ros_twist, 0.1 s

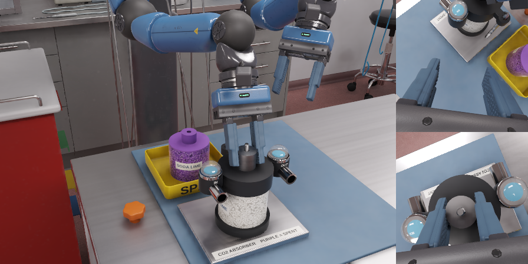R 689 -111 160, 50 -13 -86, -24 -97 0, 35. L 597 50 222, 32 -45 -84, -81 -59 0, 59. Base. Camera 1210 -449 555, -79 37 -49, 42 91 0

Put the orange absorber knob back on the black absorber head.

right_twist: {linear: {x: 0.002, y: -0.001, z: -0.007}, angular: {x: 0.00, y: 0.00, z: 0.00}}
right_gripper: {position: 0.058}
left_twist: {linear: {x: 0.000, y: 0.000, z: 0.000}, angular: {x: 0.00, y: 0.00, z: 0.00}}
left_gripper: {position: 0.059}
cmd_vel: {linear: {x: 0.000, y: 0.000}, angular: {z: 0.00}}
